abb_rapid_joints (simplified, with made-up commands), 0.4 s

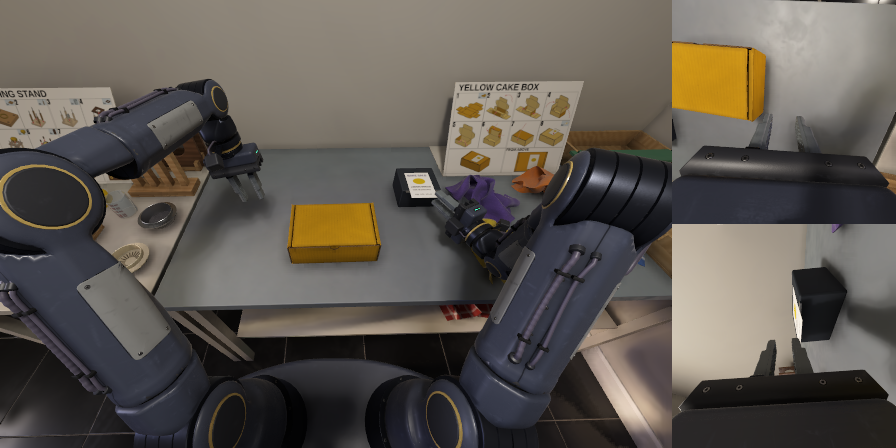R joints 0 34 -39 118 -60 -80 -68, 545 -283 105, 90 44 -3, -2 -1 -100, 22. L joints -2 27 4 73 -11 86 11, 503 209 162, -8 -18 -98, -5 98 -17, 33. Torso joints 383. Base. Head 0 50. Camera 50 0 592, 64 0 -77, 0 -100 0
T_ROB_R: MoveAbsJ [0.3,33.8,-39.3,117.7,-59.9,-79.5,-67.8], v10, fine, tool0;
T_ROB_R: g_MoveTo 22.0;
T_ROB_L: MoveAbsJ [-2.2,27.1,4.3,72.6,-11.1,86.2,10.8], v10, fine, tool0;
T_ROB_L: g_MoveTo 32.7;
Set_torso [383.0];
Set_base [0.0,0.0,0.0];
Set_head [0.1,50.1];

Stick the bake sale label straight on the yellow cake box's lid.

T_ROB_R: MoveAbsJ [2.4,39.5,-37.2,115.2,-57.1,-81.6,-69.8], v80, fine, tool0;
Set_base [0.0,0.1,0.0];
